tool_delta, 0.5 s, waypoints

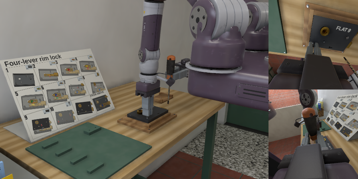R 155 246 1022, -73 11 -67, -68 -3 73, 28. L 56 369 932, 0 100 0, 61 0 79, 8. Base. Camera 424, 0 29 96, 100 -1 0

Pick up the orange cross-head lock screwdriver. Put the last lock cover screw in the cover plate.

R500500500500500500472 L500501504500500500492 B500500500
